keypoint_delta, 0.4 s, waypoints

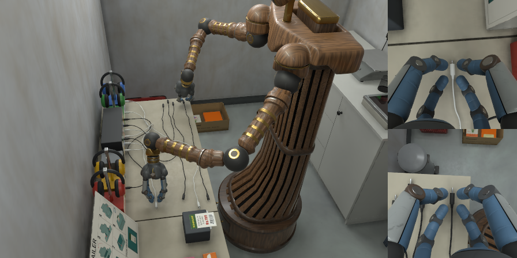R -59 1325 1969, -10 87 49, 82 35 -46, 31, tips 0 -25 179, 25 0 179, 0 25 179, -25 0 179. L -175 1326 1093, 4 87 -49, -65 -35 -67, 31, tips 0 26 179, 25 0 179, 0 -25 179, -24 -1 179. Base. Camera 1381, 0 63 77, 100 -1 0

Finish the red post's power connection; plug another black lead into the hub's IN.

R497531511499499504504503497t500500500i500500500m500501500r500500500 L497531489510501501501498497t500500500i500500500m499501500r500500500 B500500500
